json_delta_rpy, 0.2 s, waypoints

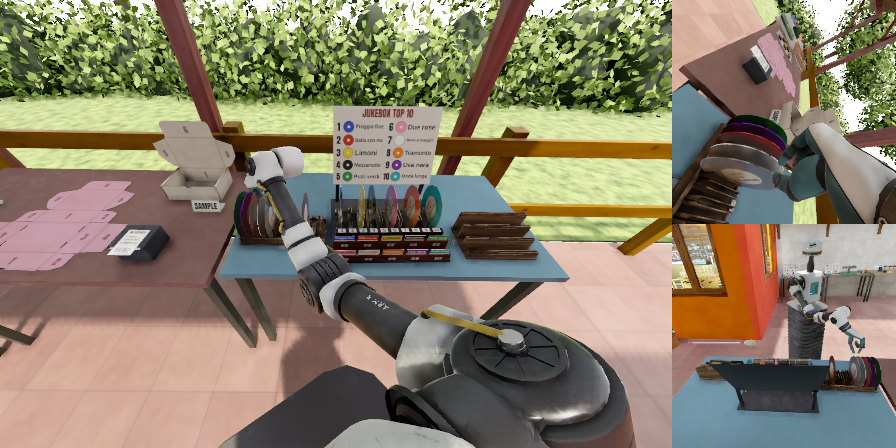R 710 -161 221, 40 -20 -90, 64 76 11, 3, tips 15 34 124, 16 60 125, 7 44 74, -10 40 66, -21 39 59. Base. Head -32 43. Camera 79 -46 680, 60 -38 -70, -52 -85 2

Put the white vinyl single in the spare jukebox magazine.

{"arm": {"position": {"x": 12.6, "y": 27.5, "z": -9.9}, "rotation": {"roll": -0.4, "pitch": 0.3, "yaw": -0.5}, "thumb": {"thumb_x": 0.1, "thumb_y": -0.1, "thumb_z": 0.0}, "middle": {"middle_x": 0.0, "middle_y": -0.8, "middle_z": -0.4}, "ring": {"ring_x": 0.0, "ring_y": 0.0, "ring_z": 0.5}, "little": {"little_x": 0.2, "little_y": 0.0, "little_z": 0.0}}, "base": {"forward": 0.1, "left": 0.1, "turn_left": 0.0}}
